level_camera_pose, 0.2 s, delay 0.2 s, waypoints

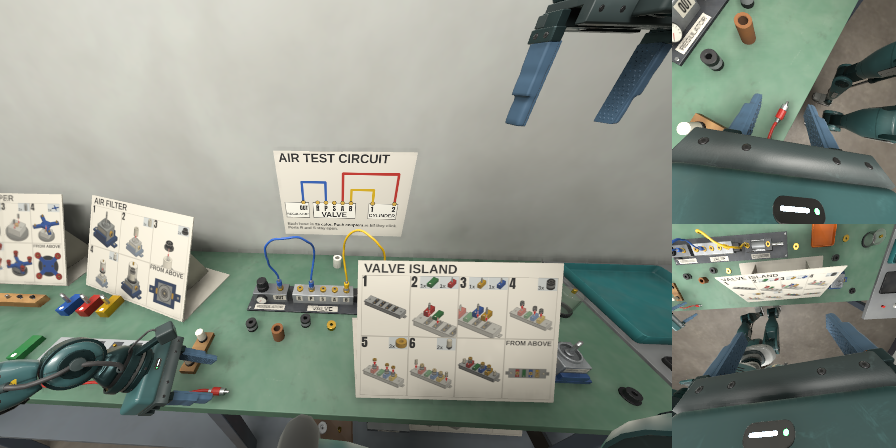R 265 36 285, 0 100 0, 99 0 13, 110. L -262 511 206, 58 79 22, 28 6 -96, 60. Base. Camera 1436, 0 55 83, 100 0 0
R566509321500600500599500513110 L434628301558579522528506404060 B500500500

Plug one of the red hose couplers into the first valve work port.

L435629301558578522526508404060
